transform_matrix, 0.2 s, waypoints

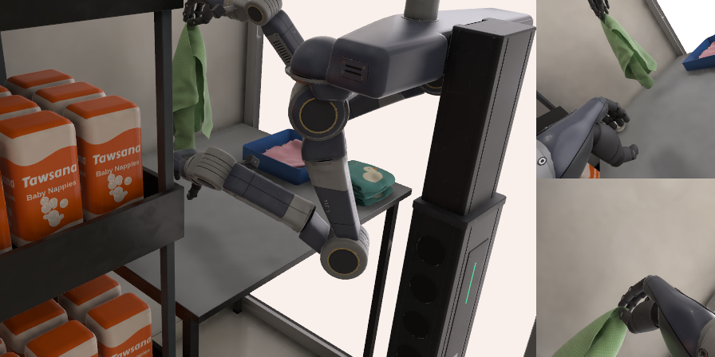R 664 29 1237, 69 5 -72, 72 5 69, 0, tips 17 44 121, 22 57 126, 4 57 125, -13 51 122, -27 54 109. L 425 236 931, 44 -15 -88, -84 27 -47, 43, tips 15 -18 124, 21 -76 125, 4 -76 126, -13 -76 122, -28 -78 110. Base. Camera -556 1014 1560, 61 -66 -44, -71 -70 6
right matrix: -0.069 0.720 0.691 0.664 0.998 0.050 0.048 0.029 0.000 0.693 -0.721 1.237; gripper: 0.000; thumb: 0.017 0.044 0.121; index: 0.022 0.057 0.126; middle: 0.004 0.057 0.125; ring: -0.013 0.051 0.122; little: -0.027 0.054 0.109
left matrix: -0.310 -0.841 0.444 0.425 -0.951 0.274 -0.147 0.236 0.002 -0.468 -0.884 0.931; gripper: 0.043; thumb: 0.015 -0.018 0.124; index: 0.021 -0.076 0.125; middle: 0.004 -0.076 0.126; ring: -0.013 -0.076 0.122; little: -0.028 -0.078 0.110
base: 0.000 0.000 0.000

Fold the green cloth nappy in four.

right matrix: -0.070 0.719 0.691 0.664 0.998 0.050 0.048 0.029 0.000 0.693 -0.721 1.238; thumb: 0.018 0.058 0.115; index: 0.021 0.044 0.121; middle: 0.004 0.052 0.123
left matrix: -0.310 -0.840 0.444 0.425 -0.951 0.274 -0.146 0.236 0.002 -0.468 -0.884 0.931; index: 0.021 -0.075 0.125
